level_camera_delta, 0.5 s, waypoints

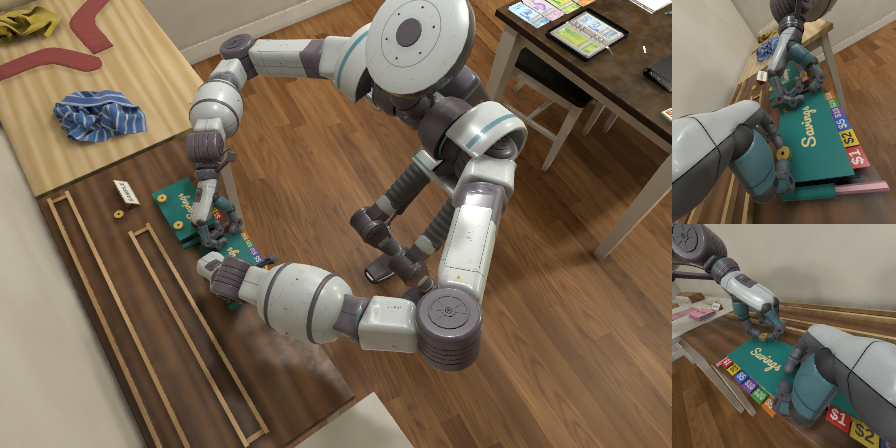R -271 1196 738, 52 77 -38, -58 -1 -81, 6, tips 26 39 132, 27 77 134, 9 54 91. L -270 1191 594, -1 100 0, 73 1 -68, 8, tips 24 -37 133, 27 -76 135, 9 -56 79. Camera 1218, 1 83 55, 100 -1 0

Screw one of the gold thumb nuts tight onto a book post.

R501506499500500500501t498499501i499502501m500500500 L499502506500604499492t502492497i502509496m500500500
